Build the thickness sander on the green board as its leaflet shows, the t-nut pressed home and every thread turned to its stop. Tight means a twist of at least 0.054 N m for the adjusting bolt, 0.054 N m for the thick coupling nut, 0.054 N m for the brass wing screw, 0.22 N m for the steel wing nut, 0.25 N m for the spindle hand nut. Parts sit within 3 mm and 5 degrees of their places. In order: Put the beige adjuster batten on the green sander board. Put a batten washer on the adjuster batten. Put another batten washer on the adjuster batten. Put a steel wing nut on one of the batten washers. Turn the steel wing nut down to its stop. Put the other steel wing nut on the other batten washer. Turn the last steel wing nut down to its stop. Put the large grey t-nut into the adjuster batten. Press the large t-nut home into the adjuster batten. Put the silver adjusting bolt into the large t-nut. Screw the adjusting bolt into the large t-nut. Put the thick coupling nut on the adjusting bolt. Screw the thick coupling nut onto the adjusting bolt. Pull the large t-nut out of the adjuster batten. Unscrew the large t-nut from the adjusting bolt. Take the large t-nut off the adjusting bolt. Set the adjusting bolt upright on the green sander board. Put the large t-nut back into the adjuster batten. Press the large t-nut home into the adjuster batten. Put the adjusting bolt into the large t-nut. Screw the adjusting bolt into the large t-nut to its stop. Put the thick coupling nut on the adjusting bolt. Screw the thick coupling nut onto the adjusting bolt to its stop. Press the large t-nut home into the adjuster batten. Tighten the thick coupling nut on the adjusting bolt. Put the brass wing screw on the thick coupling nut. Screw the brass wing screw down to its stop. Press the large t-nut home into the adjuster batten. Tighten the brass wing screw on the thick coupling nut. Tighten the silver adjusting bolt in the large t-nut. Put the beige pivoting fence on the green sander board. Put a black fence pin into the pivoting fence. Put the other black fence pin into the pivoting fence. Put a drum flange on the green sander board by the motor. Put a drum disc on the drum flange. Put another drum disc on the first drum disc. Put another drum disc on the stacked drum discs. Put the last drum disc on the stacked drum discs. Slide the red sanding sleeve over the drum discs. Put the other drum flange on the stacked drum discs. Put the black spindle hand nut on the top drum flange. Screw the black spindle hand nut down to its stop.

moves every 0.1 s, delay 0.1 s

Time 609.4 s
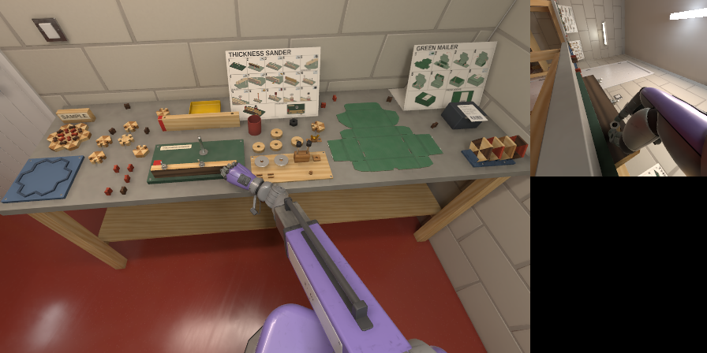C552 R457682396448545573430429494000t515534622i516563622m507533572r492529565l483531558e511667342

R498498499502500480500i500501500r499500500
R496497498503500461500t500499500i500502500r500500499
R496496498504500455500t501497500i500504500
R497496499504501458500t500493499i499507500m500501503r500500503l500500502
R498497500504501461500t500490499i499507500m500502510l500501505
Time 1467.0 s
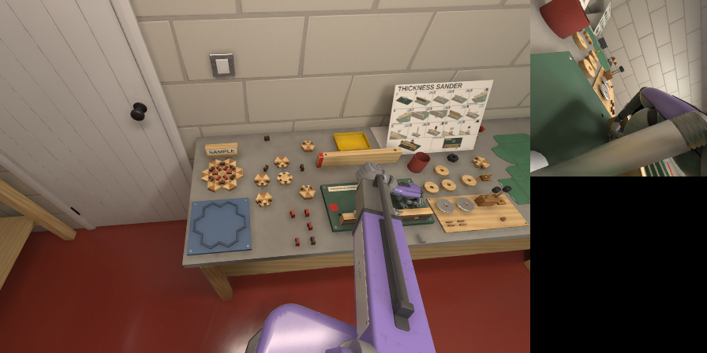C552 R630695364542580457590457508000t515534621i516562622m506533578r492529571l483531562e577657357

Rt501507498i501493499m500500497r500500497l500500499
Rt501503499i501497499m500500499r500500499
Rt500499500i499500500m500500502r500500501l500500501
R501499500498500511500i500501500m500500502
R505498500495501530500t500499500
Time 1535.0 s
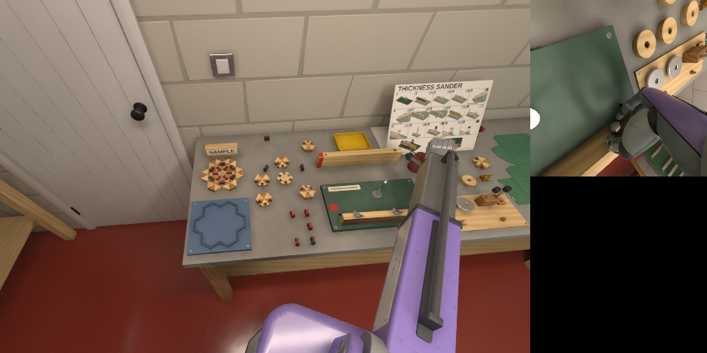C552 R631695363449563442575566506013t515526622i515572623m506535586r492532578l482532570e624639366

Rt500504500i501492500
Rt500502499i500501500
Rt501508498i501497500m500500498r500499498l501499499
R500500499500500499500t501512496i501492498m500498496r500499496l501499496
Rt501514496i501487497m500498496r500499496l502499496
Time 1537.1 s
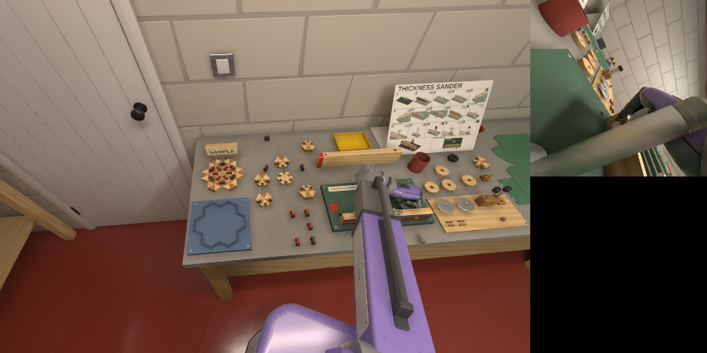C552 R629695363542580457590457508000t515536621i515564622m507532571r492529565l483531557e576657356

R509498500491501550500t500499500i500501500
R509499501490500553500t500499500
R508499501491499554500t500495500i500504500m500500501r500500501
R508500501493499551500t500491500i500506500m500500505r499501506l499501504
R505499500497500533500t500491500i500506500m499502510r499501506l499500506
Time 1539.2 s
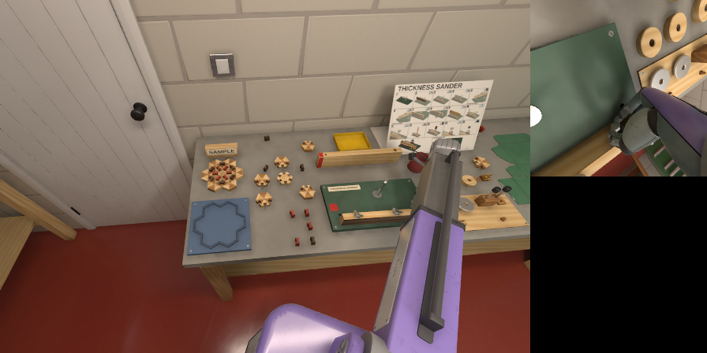C552 R631695363447562442573568505001t515533622i516563622m506536586r491532579l482532570e626640367

R490496497508501444500t501510497m500498496r500499496
R490498497511501440500i501491498m500498496r500499496l502499496
R490500497512499439500t502510496i502488497m500498496r500499496l501500496
R491501498510498443500m500499496r500499496l501500496
R493501498507498463500m500499496r500499496l501499496
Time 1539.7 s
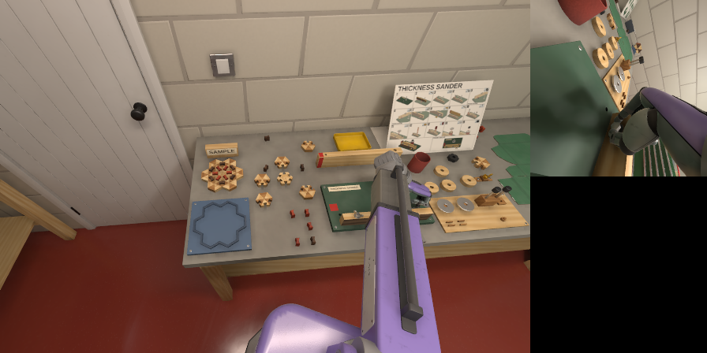C552 R630695362523585453597478507000t515535621i516562622m506533580r491530573l483531563e587647358

R497501499503498484500m501499496r500499496l501500496
Rt502509497i502487497m501499496r500499496
Rm500499496r500499496l500500498
Rm500500496r500500496l500500498
R500499500501500500500t501505499i500494499m500500499r500500499l500500499
Rt500501500i500501500m500500502r500500502l500500501
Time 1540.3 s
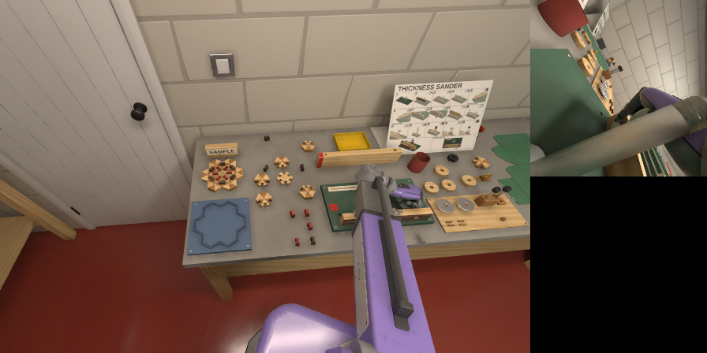C552 R629695362543579457589456508000t515535621i516562622m507532573r492528567l484531557e576658355

R501499499503501508500t500500499i500501500m500500503
R504498498505503523500t500500499i500501500
R506496498504503535500t500499500i500501500
R507496499501502540500t500498500
R507498500499501541500t500494500i499504500m500500501l500500501
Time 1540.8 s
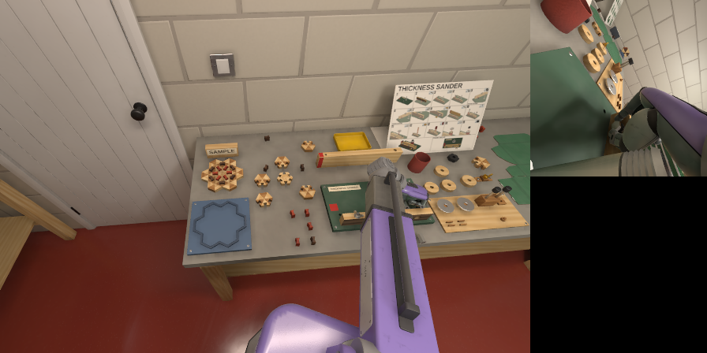C552 R630695362519590461598481503000t515534620i516565623m507532575r492528569l484531558e585648355

R508499500498501543500t500492501i499505500m500501503r500501504l500501506
R506499500498500534500i499504500m500500505r500502506l499501507
R504498500499500518500i500501500m499503508l499500505
Rr500501503l499500502
R500499498500500501500m499503505r500501503l500501506
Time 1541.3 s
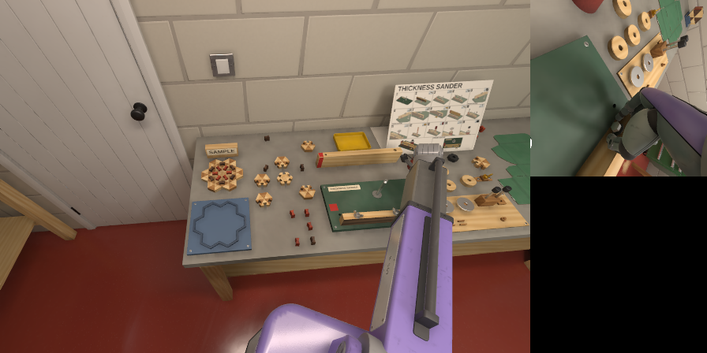C552 R630695363467585458593538502010t514526622i515570623m507533581r492530574l483531564e610637358

hold
Rm500501503
hold
Rm500501501l500501501
hold
hold
Rl500500501
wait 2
R502500500499500508500t501503500i500499500
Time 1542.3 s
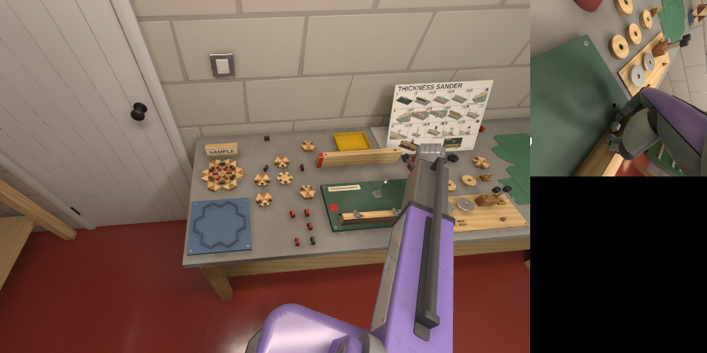C552 R630694362466584458592539502012t514525622i515569623m506536587r492531578l482532570e610636358

R503500500499500514500t501504501i500495500
R503500500499500512500t501504500i500497500
R501499499500500505500t500504500i500497500
Rt500505500i500496500r499501501
R500500499501500497500t500501500i500499500
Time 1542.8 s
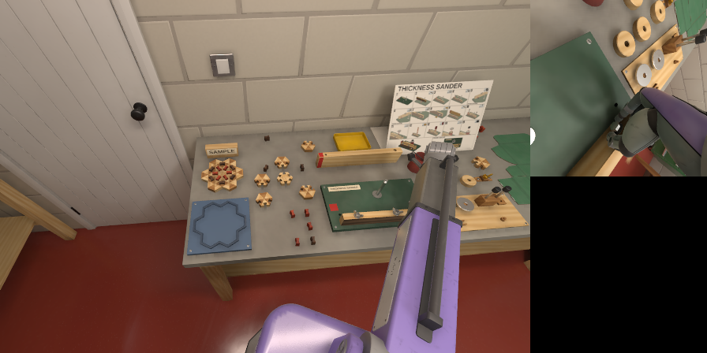C552 R631694363455578457586550502006t515530622i515566623m506536587r492531577l482532570e617636359

R497500499502500482500t500505498i501494499m500499499r499500499l501500499
R494499498503500465500t501509497i502490498m500498496r500499496l501499497
R491499498503499454500t501513496i502486497l502499496
R491500498503499451500m500498496r500499496l502499496
R491501499504499451500t501512496i501487497m501498496r500499496l502500496
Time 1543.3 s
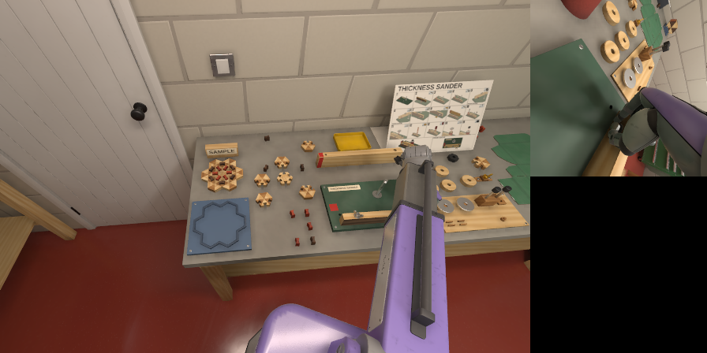C552 R631695362489591460599513502000t515534621i516561622m506535584r492530575l482531567e598639356

R492502499504499454500t501511496i501489497m501498496r500499496l501499496
R494502499503499469500t501508497i501492498m500499496r500499496l501499496
Rt501506498i501495499m500499496r500499496l501500496
R500500499500500497500i501492498m500499496r500499496l501501498
Rt501510497i502487497m500499496r500500496l500501499
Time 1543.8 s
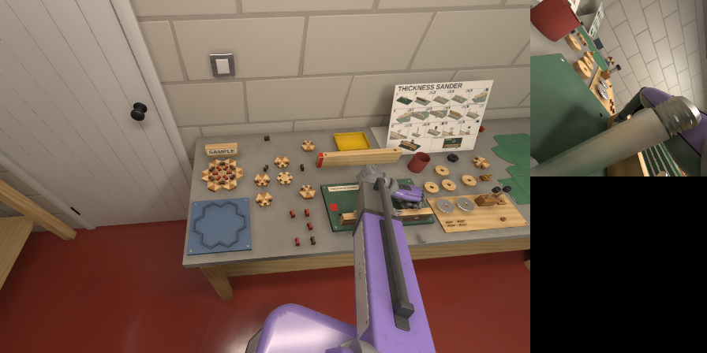C552 R630695362543583464589455503000t515534621i516562622m507533578r492529570l483530561e576657353

Rt501511496i502486496m500500496r500500496l500501498
Rt501506498i501493498m500500499r500500499l500500499
Rt500499500i500501500m500500502r500500502l500500501
R501499499500500509500r500500502l500500501
R504498499498500524500t500499500i500501500m500500502
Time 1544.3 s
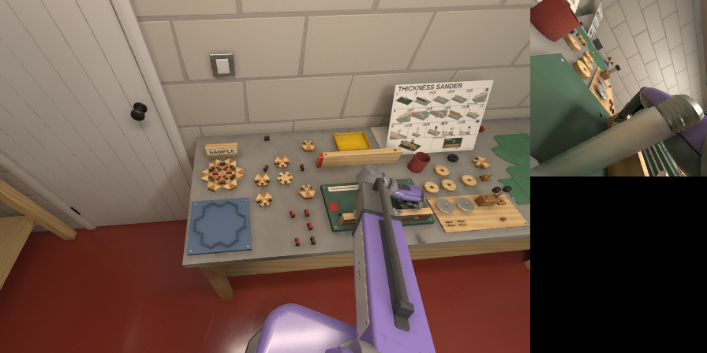C552 R630695362544582464589454503000t515534621i516563622m507532574r492528568l483531558e576657353

R507497499497500536500t500499500l501500501
R507497500497500541500t500498500i500501500
R507498500497501542500t500494500i499505501m500500501r500500501
R507499500497501542500t500494500i499506501m500501503r500501503l499500506
R506499500498500534500l499501505
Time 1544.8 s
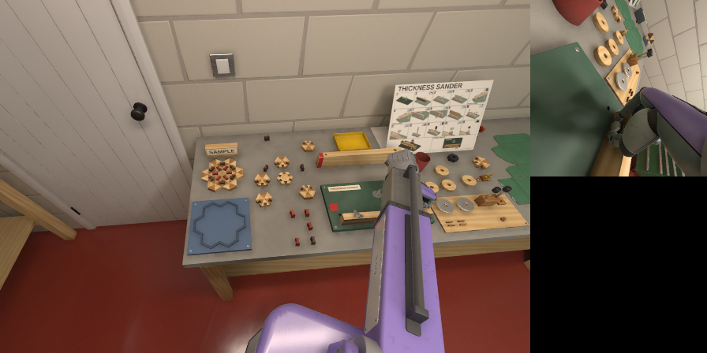C552 R630695362493591460600509503003t515531621i515566623m507532577r492528569l484531560e596641356

R504499500500500518500t500498501i500501500m500501503r500501503l499500504
Rm500501503r499501503l500500502
R500499499m500501503r499501503l500501502
R500499499500500500500m500501503r500501503l500501502
Rm499501503r500501503l500501502
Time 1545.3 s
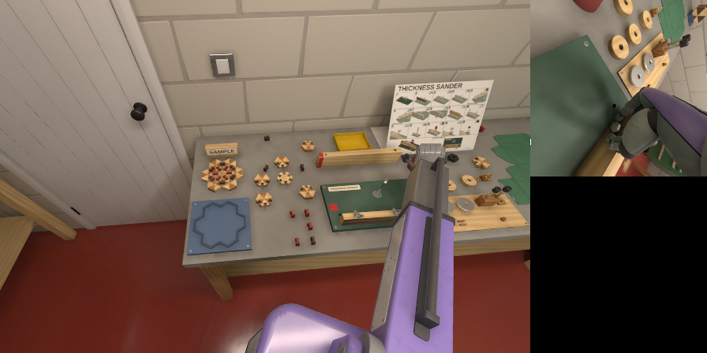C552 R631694362466584458592538503010t515526622i515569623m507534582r491530575l482532566e610636357

R500499499500500501500t500503500i500498500m499503505l500501505
R501500499499500508500t500506500i500495500
R502501500499500514500
R503500500499500511500t500505500i500495500
Rt500502499i500498500
Rt501507498i501493499m500499498r500500499l501500499
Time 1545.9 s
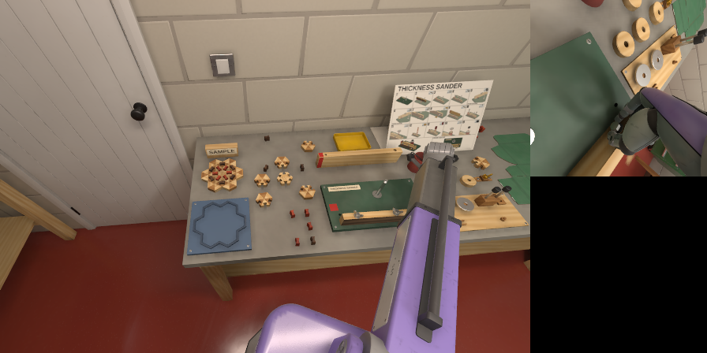C552 R631694363456579458587550502003t515532622i515565623m506537587r492530577l482532570e617636359

R499501499501500497500t502511496i502488497m501498496r500499496l501499496
R497500499502500482500t501512496i502486497l502499496
R494499498503500465500t501513496i502487497m500498496r500499496l502499496
R491499498503500455500t502514495i502489497m500498496r500499496l502500496
R491500498503499451500t501511496i501492498m500498496r500499496l501499496
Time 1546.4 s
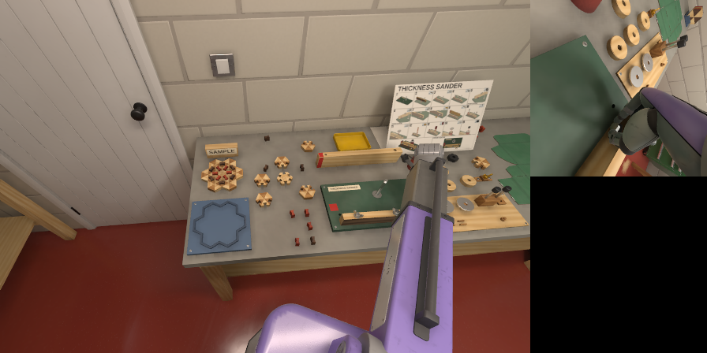C552 R631694362474587459596529502000t515534622i516561622m507535583r492529574l483531566e606637357

R491502499504499451500t501508498i501494499m500499496r500499496l501499496
R492503499504499454500t501509497i501493498m500499496r500499496l500500497
R495502499503499469500t502512496i502489497m500499496r500499496
R498501500501499486500t502511496m500499496r500500496l500500498
Rt502511496i502487497m500499496l500500498
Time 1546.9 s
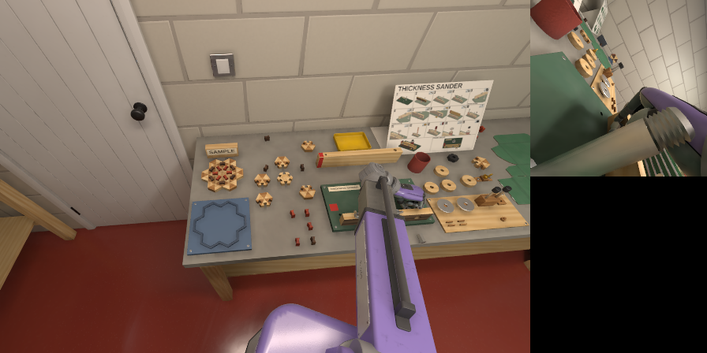C552 R630695362541584464590457502000t515535621i516563622m507532577r492528568l483531560e577656353

Rm500500496r500500497
hold
Rt501506498i501493499m500500499r500500499
R501500499500500501500t500499500i500501500m500500502r500500501l500500501
R502499499500500509500
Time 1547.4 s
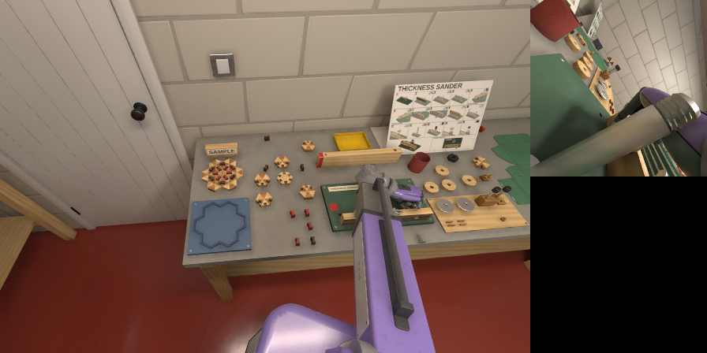C552 R630695362544582464589454503000t515535621i516563622m507532572r492528565l483531557e576657353

R504499499498500524500i500501500
R507498499497500536500t500499500i500501500
R508497500497500541500i500501500
R508497500497501542500t500494500i500505500m500500501r500500501l500500501
R507499500497501542500t500490500i499507500m500500505r499502505l500501504
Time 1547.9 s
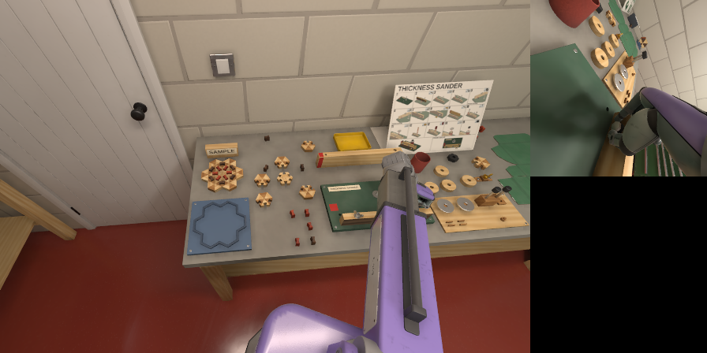C552 R630695362500592460600502503001t515532622i516565623m507532574r492528567l483530558e590644355

R506499500498500534500t500490500i499507500m500500506r499501505l500501506
Rt500495500m500503508r500500505l500500504
R501499499500500506500i500501500m500503506r500501503l500500506
Ri500499500m500503505r500501503
R500499499r500501503l500501503
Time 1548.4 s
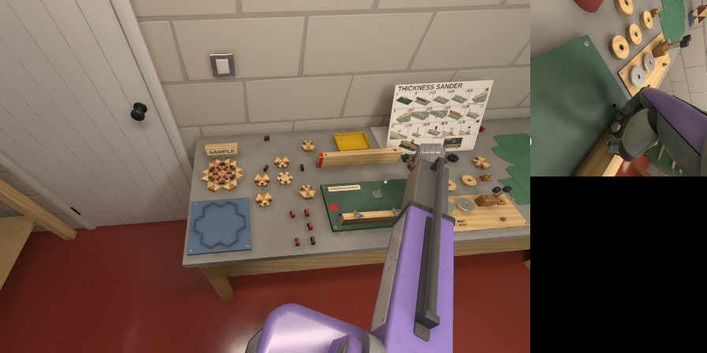C552 R631695362466584458592539503015t514523622i515572623m507535583r492529574l482531565e610636358

R500499500500500501500t501502501i500498500m499501503r499502504l500502505
R501500500499500507500t501505501i500495500
R502500500499501513500t500508500i500495499l500501503
R502500499499501511500t500505500i500494500
Rt500505500
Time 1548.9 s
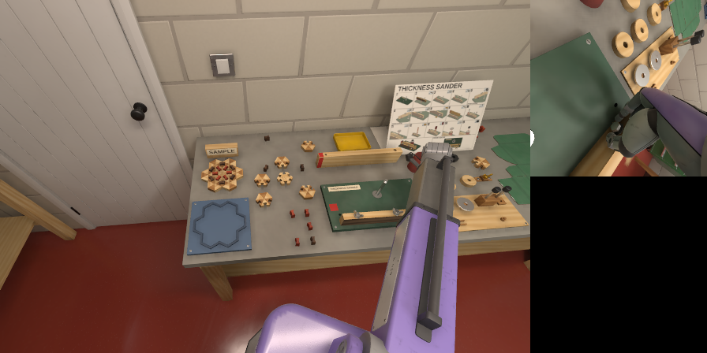C552 R631694363456579458587549502007t515529622i515566623m506536587r491531578l482532570e615636359

Rt500504500i500499500
R500501499t500502499i500501500r500501500
Rt501505497i501496499m501500498r500500498l501500499
R500500499501500497500t501509496i502490498m501498496r500499496l501499496
R497500499502500482500t501513496i502486497m500498496r500499496l502499496
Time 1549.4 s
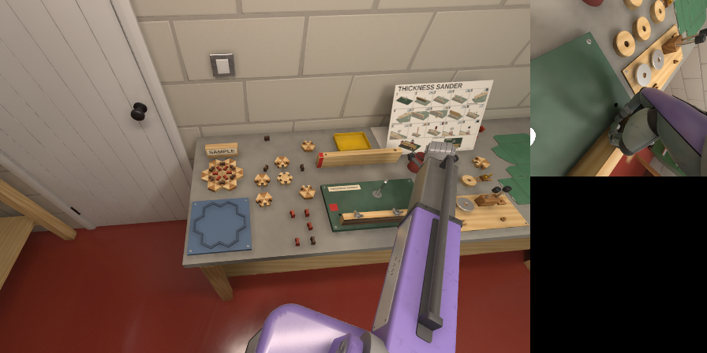C552 R631694363455579457587550501001t516535621i516564622m506536586r491531577l482532569e617636359

R494499498503500465500t501510498i501490498m500498496r500499496l502499496
R491499498503499455500t501509498i500493499m500498496r500499496l502500496
R491500498503499451500t501510497i501492498m500499496r500499496l501499496
R492502498504499451500t501511496i501490498m500499496r500499496l501499496
R493503499504499453500t501512496i502489498m500499496r500499496l500499496
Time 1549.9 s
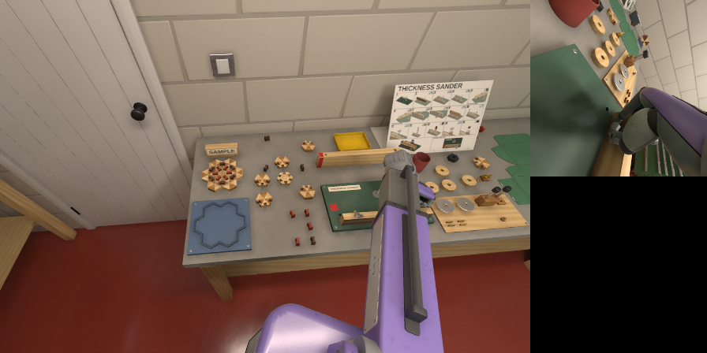C552 R630694362512591461599488503000t516535621i516563622m506533579r492529572l484531562e591643355

R495502499503499469500m500499496r500499496
Rt501511496i501490498m500499496r500499496
Rt501509497i501492498m500499496r500500496l500501499
Rt501507498i501494499m500500497l500501499
Rt501506498i501495499
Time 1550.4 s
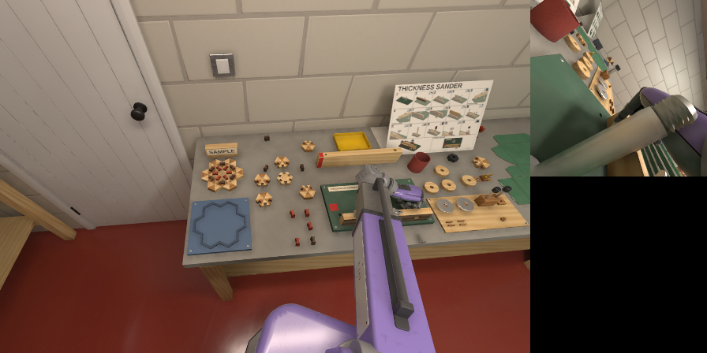C552 R629695362543583464589454502000t515535621i516563622m507532573r492528566l483531557e576657353

Rt500503499i500497499r500500499
Rt499500500i500499500m500500501r500500501l500499501
R502499499499500509500t500499500i499500500
R505498499498500524500i500501500
R507497499497500536500t500499500m500500501
R507497500497501541500t500499500i500501500
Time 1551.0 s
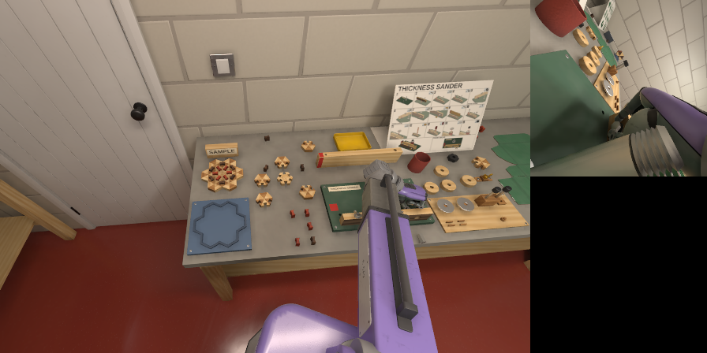C552 R630695362526589462596473503000t515534621i515564623m507532573r492528567l483530558e580652354

R507498500497501542500t500495500i500504501m500500501l500500501
R508499500498500542500t500493500i499505500m500500505r500501504l500501505
R506499500498500533500t500493500m500500506r500501506
R504499500499500518500t500497500i500501500m500503509l500501509
R501499500r500501503l500501505
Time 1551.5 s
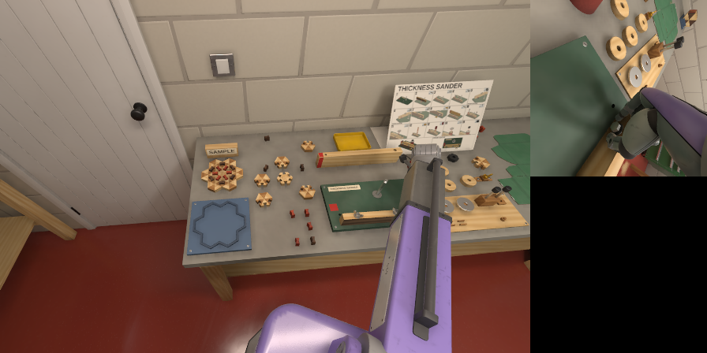C552 R630694363468585458593537502009t515526622i515570623m507532579r492529572l483531562e608637357

Rm500503505r499502505l499502507
Rr500501503l499502504
R500499499500500501500t500501500i500498500m500502503r500501503l500501504
R501500499500500508500t500504500i500496499
R502501499499500514500i500495499
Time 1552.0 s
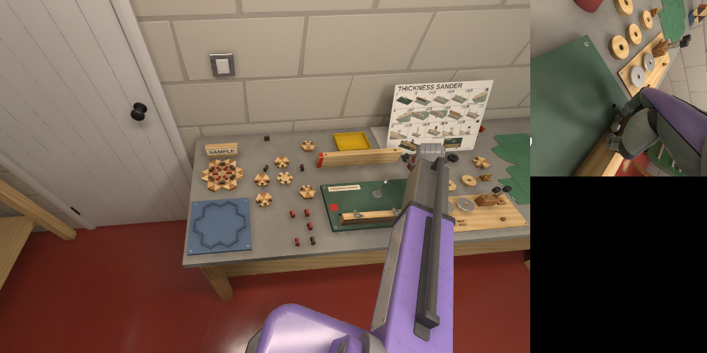C552 R631694363465584458592540502010t515527622i515568623m507536586r492531578l482532570e611636358

R502500499499500511500t500504501i500497500
Rt500503500i500501500
Rt500504500i500506500
R500500499500500497500t500503499i500499500m500499499r499501499l501500500
R497499499502500482500t501509497i501491498m500498496r500500497l501500497
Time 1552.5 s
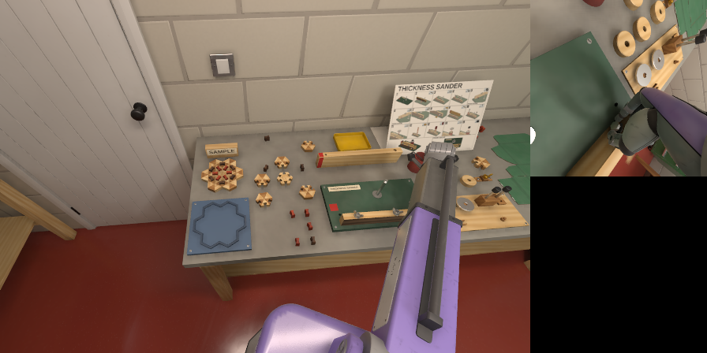C552 R631694362455579457586550502004t515533622i515568623m507537587r492530578l482532570e617636359

R494499499503500465500t501513496i502484497r500499496l501499496
R491498498504500454500m500498496r500499496l502499496
R491500499504500451500m500498496r500499496l502499496
R492501498504499451500t502513496i502488497m500498496r500499496l501500496
R492502499503499453500t502512496m500499496r500499496l501499496
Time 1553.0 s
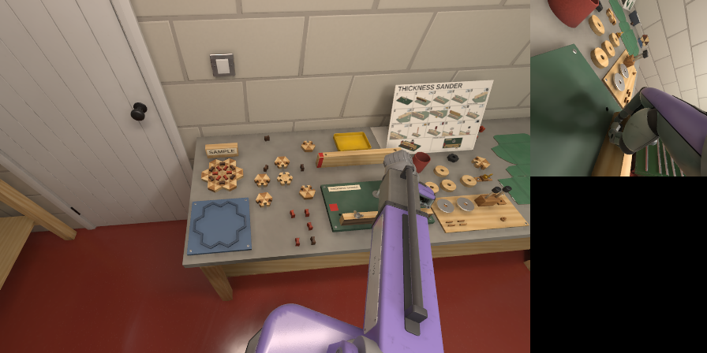C552 R630694362511592461599488502000t515535621i516562622m507533581r492530573l483531564e591643355

R495502499502499469500t501511496i501491498m500499496r500499496l501499496
R498501500t501510496i501492498m500499496r500499496l501500496
R500500499501500497500t502511496i502489497m500499496r500499496
Rt502512496i502488497m500499496r500499496
Rm500500496r500500496l500500498
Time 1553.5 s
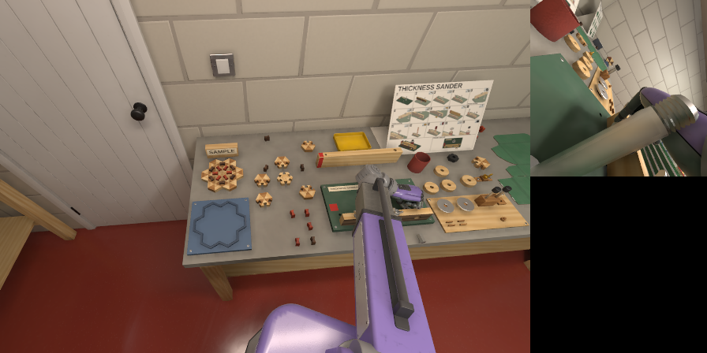C552 R629695362544582464589454502000t515535621i516563622m507532575r492528568l484531558e576657353

hold
Rt501506498i501494499m500500499r500500499l500501500
R501499500500500501500t500499500i500499500m500500502r500500502l500500501
R502499500499500509500i500501500
R504498500498500524500t500499500
R507497499497500536500t500499500i500501500
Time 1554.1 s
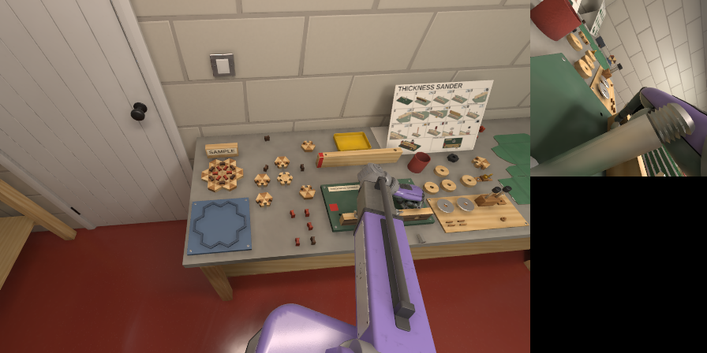C552 R629695362537585463592461503000t515534622i516565623m507532574r492528567l483531558e577655354

R508497499497500541500
R508498500497500542500t500495500i500505500m500500501l500500501
R507499500497500542500t500490500i499507501m500502506r499501504l500500502
R506499500498500534500t500489500i499508500m500502507r499501506l499501508
Rt500494500i499504500m500501504r499502508l499501509
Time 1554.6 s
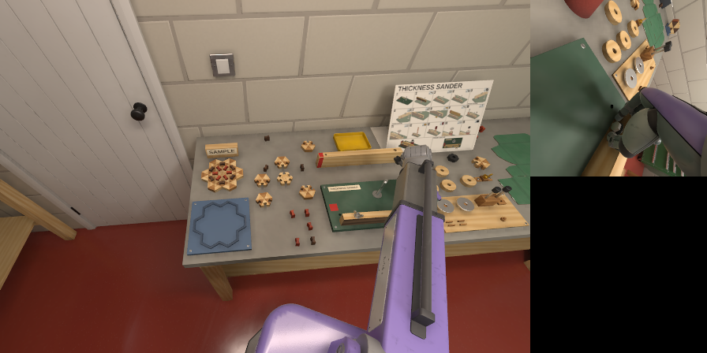C552 R630694362475587458596529503010t515527622i515571623m507533577r492528570l483531559e602638357

R501499499500501506500i500501500m500501503r500502506l499501508
Rt500501500i500499500m499501503r500501503l500501506
Ri500499500r500501502l500501502
Rm500501503l500501502
Rm500501503
R501500499500500504500t500503500i500494499m500502504l500500502
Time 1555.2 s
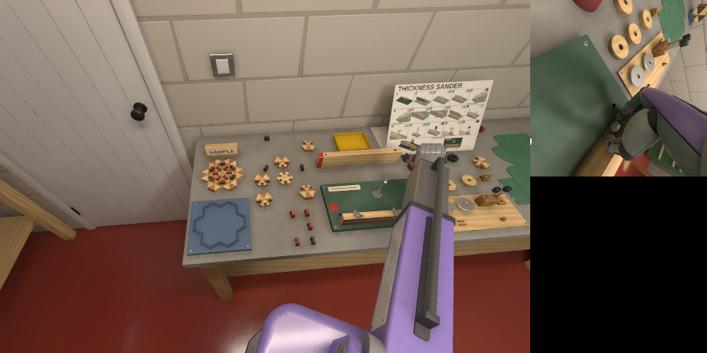C552 R631694362466584458592539502014t515524622i515572623m506535583r491531578l482532569e610636358

R502500499499500511500t500506500i500493499
R502500500499500513500t500509500i500495500
Rt500504500i500497500
Rt500504500i500499500
Rt500503500i500497500
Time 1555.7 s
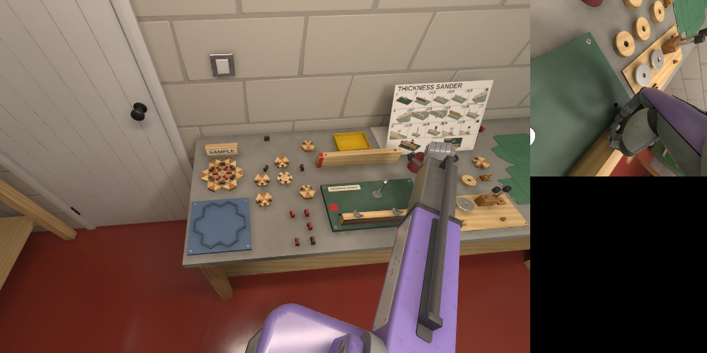C552 R631694363455579458587550502005t515531622i515566623m506537587r492531578l482532570e617636359

Rt500501500i500499500
Rt501505498i501494499m500499498r500500498l501500499
R498500499501500490500t501509496i501489498m500498496r500499496l501499496
R495499499502500473500t501510496i502487497m500498496r500499496l502499496
R492498498503500459500t501512496i502487497m500498496r500499496l502499496
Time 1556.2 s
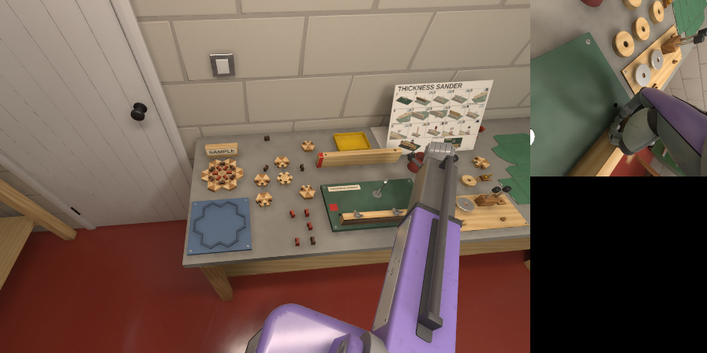C552 R631694363458581458588547502000t515534621i516563622m506536585r492530577l482532569e615636358

R491499498503499453500t502513496m500498496r500499496l502500496
R491500498503499451500m500498496r500499496l501499496
R491502499504499450500m500499496r500499496l501499496
R493502499504499461500t501510497i502489498m501499496r500499496l501500497
R496501500502499478500t501509497i501492498m501499496r500499496
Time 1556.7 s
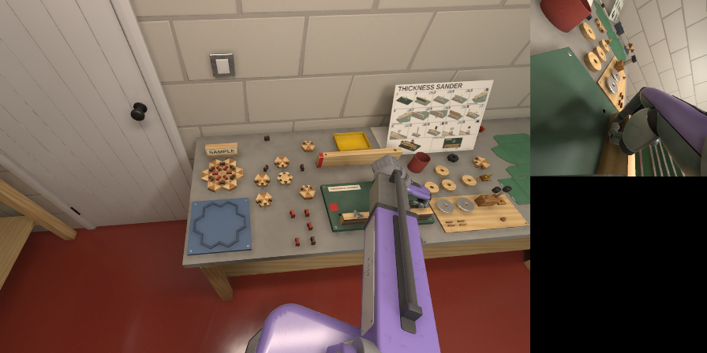C552 R630694362527589462596472502000t515535621i516562622m506533579r492529571l484530562e582650354

Rt501507498i501493498m500499496r500499496l500500498
Rt501506498i501494499m500499496r500500496l500500498
R500500499t501505498i501496499m500500498r500500498l500501499
Rt500504499i500497499m500501499l500501501
Rt500501500i500499500m500500501r500500501l500500501
R500499500500500503500t500499500i500499500
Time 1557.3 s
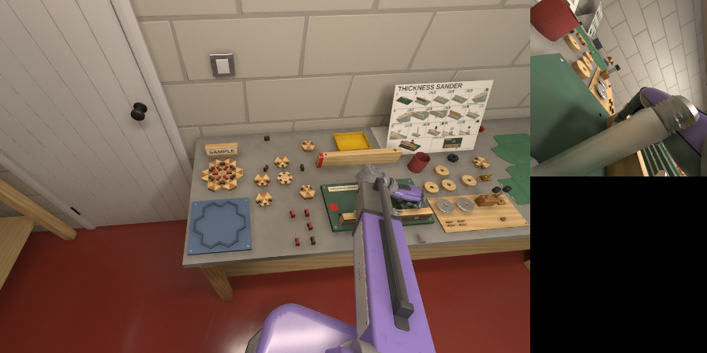C552 R629695362543582464589454502000t515535621i516563622m507532573r492528567l483531558e576657354

R503498499499500516500i500499500
R506498499498500531500t500499500i499500500
R508498499497500539500t500498500i500501500
R508498500497500542500t500497500i500503500
R507498500497500542500t500494500i499505500m500501503r500501503l500500503
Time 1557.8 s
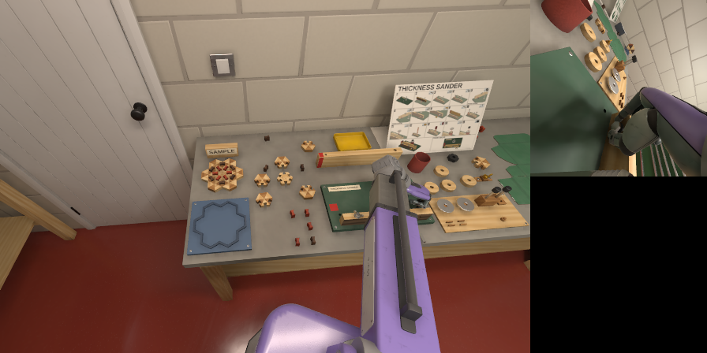C552 R630695362513591461599487503000t515533621i515564623m507532574r492528568l483530559e587645355

R507499501498500540500m500502506l500500506
R505499500499500526500r500501503l500500505
Ri500501500r499501503l499502508
R500498498500501502500m499501503r499501503
R500499499m499501503r499501503
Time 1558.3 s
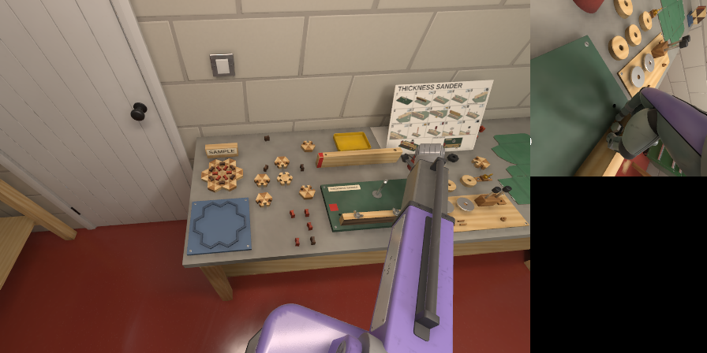C552 R631694362466584458592538503009t515527621i515569623m507534580r492529572l483530565e610636357

Rm500501503r500501503
R501500499500500504500t500503500m500502505r500501503l500501503
R502500499499500511500t500504500i500497500
R502500500499500513500i501493500
R501500500499500508500t500503501i501493500
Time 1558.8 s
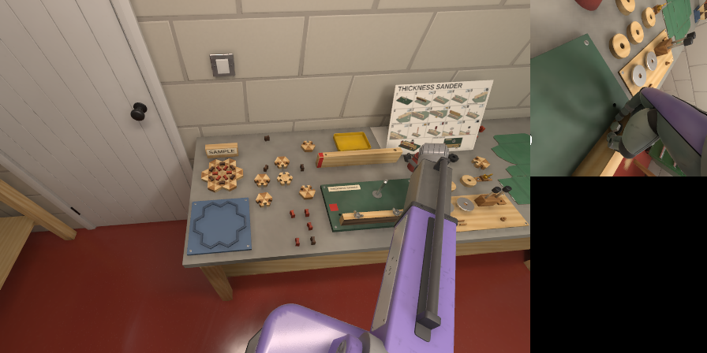C552 R631694362460582458590544502008t515529621i515569623m506536586r491531578l481532570e614636358

Rt500503501i500498500l501500500
Rt500499500i500501500
R498500499501500490500t500503498i500496499m500500499r500500499l501500499
R495499499502500473500t501508497i501491498m500498496r500499497l501499497
R492498498503500458500t501513496i502486497r500499496l502499496
